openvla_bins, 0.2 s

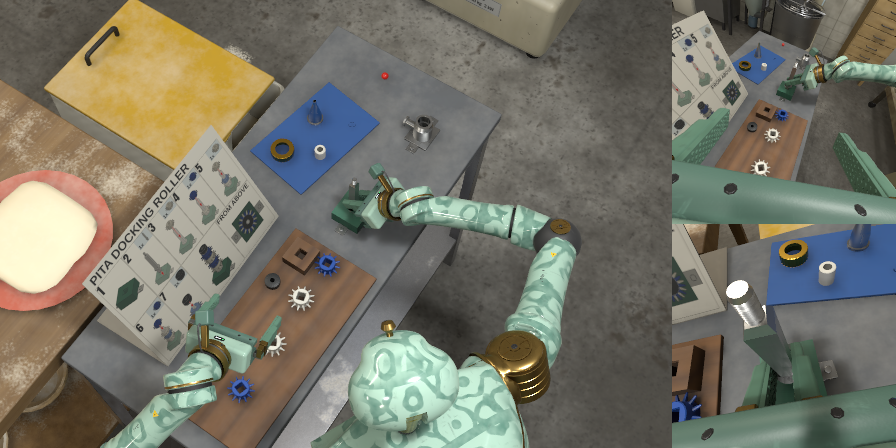R 36 -54 2074, -63 -8 78, 56 -75 37, 16. L -161 157 1655, 34 -50 80, 93 31 -21, 110. Base. Camera 1910, 0 -44 -90

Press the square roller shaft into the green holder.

129 131 135 128 128 128 0 128 128 128 128 128 128 255 128 128 128
